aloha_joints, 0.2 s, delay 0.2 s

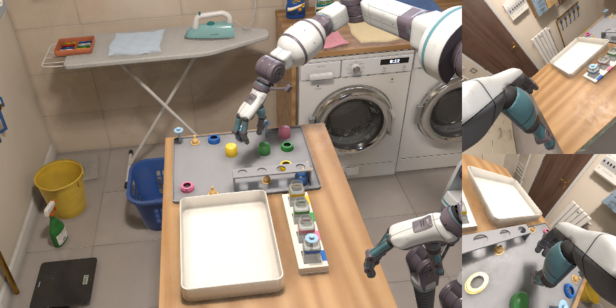R joints 9 88 -16 107 80 -38 4, 570 -543 139, -1 0 -100, 96 26 -1, 50, tips 21 23 153, 33 93 155, 9 93 155. L joints 59 72 -34 118 81 -73 9, 599 353 352, 1 0 -100, -87 50 0, 119, tips 21 14 152, 30 -130 154, 6 -130 154. Torso joints 551. Base. Camera 1194 942 1268, -27 -75 -60, -92 38 -6
[1.032, 1.265, -0.585, 2.054, 1.413, -1.268, 0.151, 1.00, 0.021, 0.014, 0.152, 0.030, -0.130, 0.154, 0.006, -0.130, 0.154, 0.159, 1.540, -0.272, 1.863, 1.402, -0.655, 0.076, 0.42, 0.021, 0.023, 0.153, 0.033, 0.093, 0.155, 0.009, 0.093, 0.155, 0.551, 0.000, 0.000, 0.000]

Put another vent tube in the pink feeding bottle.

[1.034, 1.264, -0.586, 2.054, 1.412, -1.272, 0.153, 1.00, 0.021, 0.014, 0.152, 0.030, -0.130, 0.154, 0.006, -0.130, 0.154, 0.137, 1.671, -0.395, 1.686, 1.778, -0.480, -0.237, 0.42, 0.021, 0.023, 0.153, 0.033, 0.093, 0.155, 0.009, 0.093, 0.154, 0.551, 0.000, 0.000, 0.000]
